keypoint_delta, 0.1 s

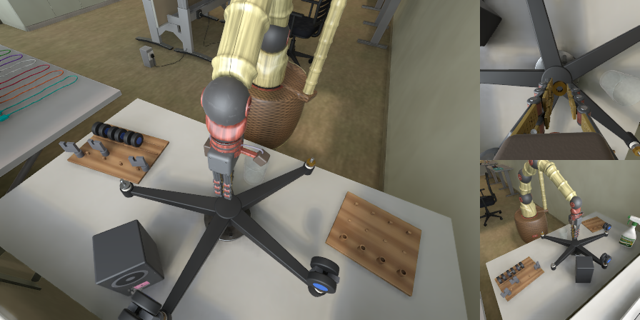R -9 503 310, 0 100 0, 33 -1 95, 25. Base. Camera 679, 4 78 63, 100 -6 0

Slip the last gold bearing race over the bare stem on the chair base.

R437492507506500524489500476 B500500500
